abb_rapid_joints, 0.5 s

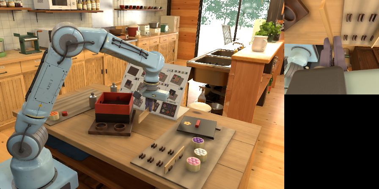R joints 50 20 16 96 -26 80 -68, 435 -286 168, -2 6 -100, 19 -98 -7, 4. Torso joints 402. Base. Camera -310 -752 563, 78 52 -36, 56 -83 2
MoveAbsJ [50.3,20.3,16.1,95.6,-26.3,80.3,-67.7], vmax, fine, tool0;
g_MoveTo 4.1;
Set_torso [402.5];
Set_base [0.0,0.0,0.0];

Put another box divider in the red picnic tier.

MoveAbsJ [40.5,18.9,22.1,96.3,-26.9,84.9,-63.5], vmax, fine, tool0;
g_MoveTo 0.0;
Set_base [0.0,-0.1,0.0];
